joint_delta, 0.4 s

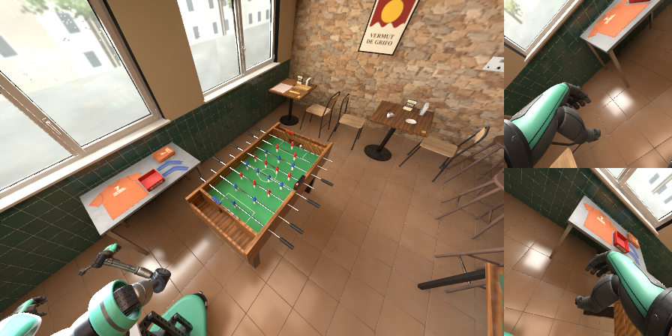R joints 15 16 -26 118 4 -91 30, 458 -112 284, 0 0 -100, 100 0 0, 57, tips 15 11 125, 21 83 125, 4 83 125, -12 84 122, -27 82 111. L joints 5 27 -1 120 22 -84 13, 454 269 281, 0 0 -100, -100 1 0, 57, tips 15 -11 125, 21 -83 125, 4 -83 125, -12 -84 122, -27 -86 109. Torso joints 446. Base. Camera -412 -617 1436, 52 -42 -74, -67 -74 -6

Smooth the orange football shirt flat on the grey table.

R498501501504500500500501t500500500i500500500m500500500r500500500l499503498 L498500500504499499501501t500500500i500500500m500501500r500500500 B529502479
